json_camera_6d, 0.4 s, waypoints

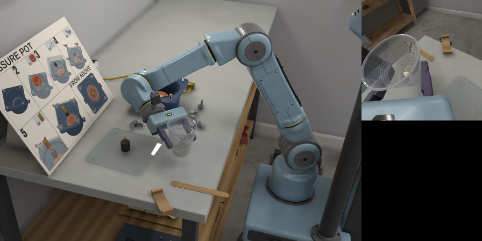R -26 58 1100, 46 77 -45, -86 26 -45, 60. Camera 732, 3 -84 -55
{"arm": {"position": [-0.026, 0.058, 1.100], "rotation": [0.226, -0.588, -0.777, -0.857, 0.259, -0.445], "gripper": 0.060}}

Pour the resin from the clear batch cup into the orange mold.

{"arm": {"position": [-0.025, 0.100, 1.109], "rotation": [0.222, -0.619, -0.753, -0.839, 0.273, -0.472], "gripper": 0.072}}
